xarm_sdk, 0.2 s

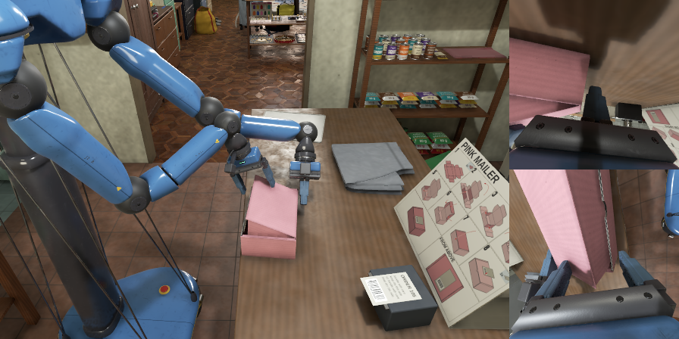R 506 80 905, 36 -2 -93, -93 6 -36, 88. L 652 73 855, -2 -70 -71, 100 -2 0, 0. Base. Camera 583 -805 1571, -8 82 -56, 100 8 -2
right.set_servo_cartesian([505.7, 80.1, 904.8, -158.7, 0.0, -93.6])
right.set_gripper_position(795)
left.set_servo_cartesian([651.7, 73.2, 855.1, -179.8, 44.8, 89.0])
left.set_gripper_position(0)
base.move(0.0, 0.0, 0.0)

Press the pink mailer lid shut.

right.set_servo_cartesian([501.9, 80.6, 893.5, -158.9, -0.1, -93.6])
right.set_gripper_position(794)
left.set_servo_cartesian([652.0, 73.4, 855.0, -179.8, 44.8, 89.0])
left.set_gripper_position(3)
base.move(-0.1, 0.0, 0.0)
